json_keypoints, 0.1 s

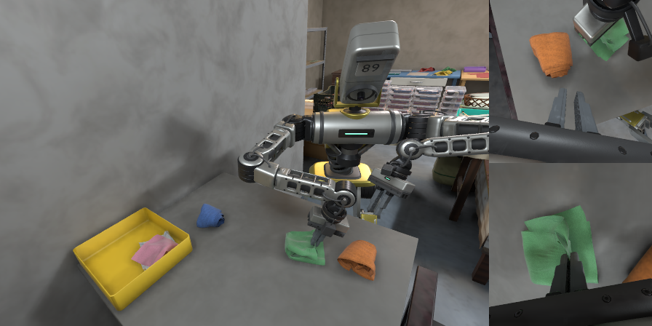R 380 -137 35, -2 -33 -94, 0 94 -33, 3. L 314 41 130, 28 -38 -88, -81 -59 0, 14. Base. Camera 982 -187 637, -86 -23 -45, -22 97 -8
{"right": {"points": [382.9, -96.9, 148.5, 380.3, -147.2, 39.0, 380.3, -126.0, 31.6]}, "left": {"points": [280.4, 86.4, 235.9, 300.4, 30.9, 130.0, 327.7, 50.9, 130.1]}, "base": [0.0, 0.0, 0.000]}

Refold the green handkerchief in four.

{"right": {"points": [382.7, -95.0, 146.7, 380.2, -145.9, 37.4, 380.2, -123.5, 29.6]}, "left": {"points": [280.5, 86.5, 235.9, 300.4, 31.0, 130.0, 327.7, 51.0, 130.1]}}
